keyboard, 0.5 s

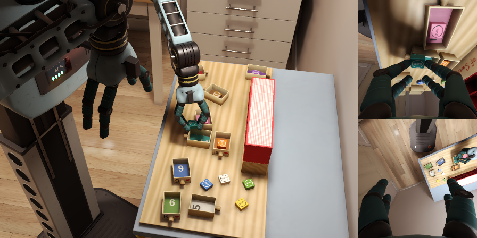R -112 560 542, 0 100 0, 53 0 85, 112, tips 19 -66 131, 19 66 131, -19 66 131, -19 -66 131. L 38 988 866, 10 92 -38, 99 -7 9, 25, tips 19 21 131, 19 -20 132, -19 -18 130, -19 18 130. Base. Camera 1873, 0 74 67, 100 1 0

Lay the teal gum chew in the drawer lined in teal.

L> d12 r1 s15 e9 x15
